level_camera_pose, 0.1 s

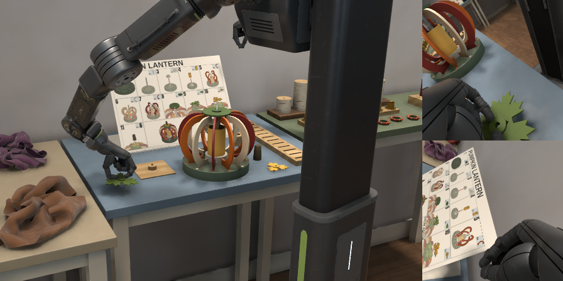R 112 360 1937, 0 100 0, -97 0 24, 0, tips 13 37 104, 20 44 105, 5 42 106, -8 35 51, -18 34 46. L -241 640 1405, 7 98 -16, -91 0 -41, 7, tips 14 -25 90, 15 -53 92, 5 -36 57, -8 -35 51, -18 -34 46. Base. Camera 1472, 0 35 94, 100 -1 0
R528590734500600500403500524000t500500500i500500500m500500500r500500500l500500500 L440660601507598484409500459007t500500500i500500500m500500500r500500500l500500500 B500500500

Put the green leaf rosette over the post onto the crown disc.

Rt500505498i499498499m500498498 L441659602507598484409500459004t500498499i500502499m500500501
